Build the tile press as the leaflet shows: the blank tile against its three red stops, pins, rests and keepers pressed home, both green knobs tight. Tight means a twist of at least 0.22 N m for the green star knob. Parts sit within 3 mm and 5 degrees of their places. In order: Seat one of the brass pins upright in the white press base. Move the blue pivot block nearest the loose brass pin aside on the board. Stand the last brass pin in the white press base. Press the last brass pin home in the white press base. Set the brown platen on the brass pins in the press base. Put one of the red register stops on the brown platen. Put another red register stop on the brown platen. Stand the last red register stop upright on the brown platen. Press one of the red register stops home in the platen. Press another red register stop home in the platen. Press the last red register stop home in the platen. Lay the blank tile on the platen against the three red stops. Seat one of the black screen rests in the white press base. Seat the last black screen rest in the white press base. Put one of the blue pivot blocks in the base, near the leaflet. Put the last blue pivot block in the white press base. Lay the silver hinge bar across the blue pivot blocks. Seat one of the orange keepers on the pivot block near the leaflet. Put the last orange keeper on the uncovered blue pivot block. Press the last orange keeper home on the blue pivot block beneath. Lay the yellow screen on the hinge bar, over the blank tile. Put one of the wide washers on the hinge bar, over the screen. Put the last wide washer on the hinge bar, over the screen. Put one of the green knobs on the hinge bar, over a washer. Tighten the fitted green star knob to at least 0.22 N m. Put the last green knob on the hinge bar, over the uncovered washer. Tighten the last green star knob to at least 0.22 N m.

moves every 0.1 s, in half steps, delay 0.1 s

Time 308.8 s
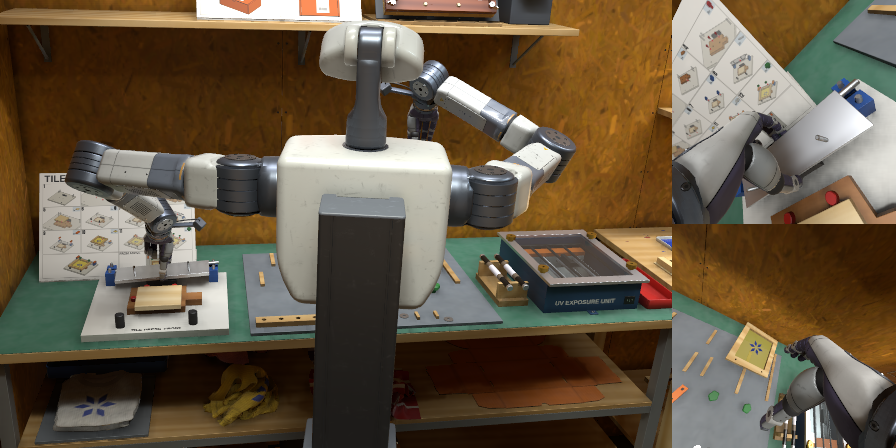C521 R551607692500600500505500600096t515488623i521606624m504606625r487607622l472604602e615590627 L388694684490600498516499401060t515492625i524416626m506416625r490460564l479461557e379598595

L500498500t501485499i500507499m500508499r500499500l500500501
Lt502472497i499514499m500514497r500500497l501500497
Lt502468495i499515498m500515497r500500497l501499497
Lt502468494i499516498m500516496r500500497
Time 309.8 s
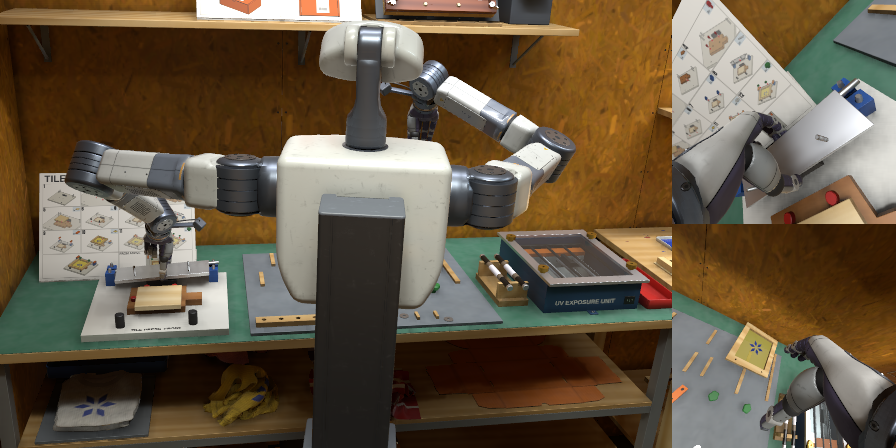C521 R551607692500600500505500600096t515488623i521606624m504606625r487607622l472604602e616590627 L388694684490600498515499401059t516491624i524417625m506417625r490459558l479460553e379598595

hold
Lr500499499l500499498
hold
hold
Lr499499499
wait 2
L499496498498500501500
L497496499496502500500
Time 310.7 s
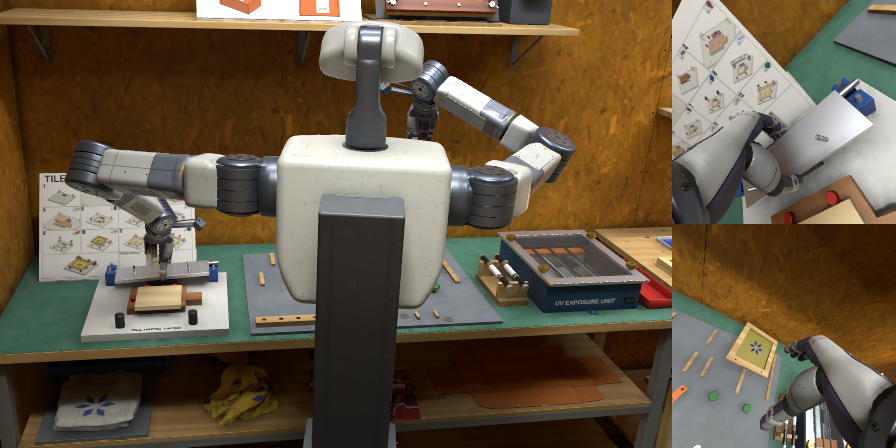C521 R550607692500600500505500600096t515488623i521606624m504606625r487607622l472604602e616590627 L388694684490600498515499401059t516492624i524417625m506417625r490457556l478458551e379598595

L497496499493502499500
L498496501493500499500
L500496500493500499500
L500498500494500501500
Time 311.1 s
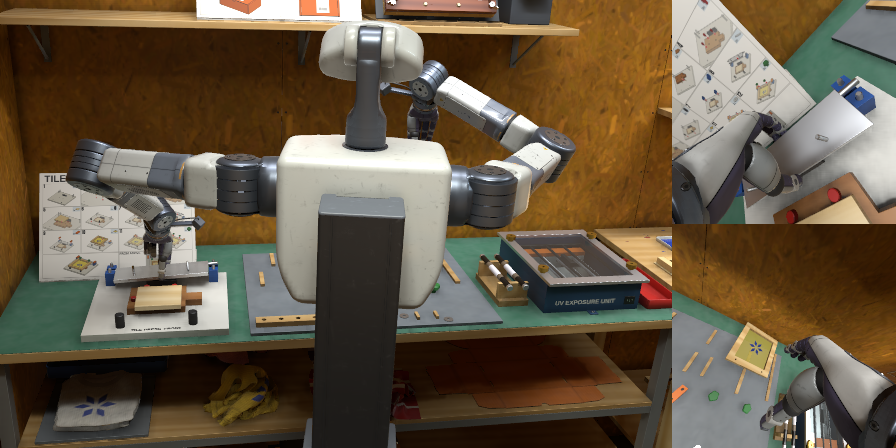C521 R550607692500600500505500600096t515488623i521606624m504606625r487607622l472604602e615590627 L388694684490599494515495401059t516491624i524417625m506417625r490457556l478458551e379597596

L501502502493500504500
L501504502493500504500
L503504501494500506500
L502504499496500505500
